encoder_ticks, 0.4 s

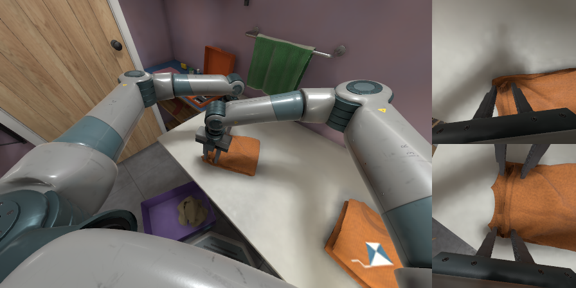R joints 91 -1 -103 102 -96 71 106, 471 159 28, 4 11 -99, -3 -99 -12, 39. L joints 84 26 -93 87 87 -94 -120, 630 154 29, -12 13 -99, -4 -99 -12, 41. Torso joints 629. Base. Head 18 50. Camera 129 25 569, 61 20 -77, 31 -95 0
3083,2034,876,3203,960,2857,3253,39,3004,2346,995,3042,3038,977,681,41,629,0,0,2048,2252,2618

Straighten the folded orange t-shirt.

3083,2034,875,3202,961,2857,3253,39,3004,2346,996,3041,3038,978,680,38,629,0,0,2048,2252,2618
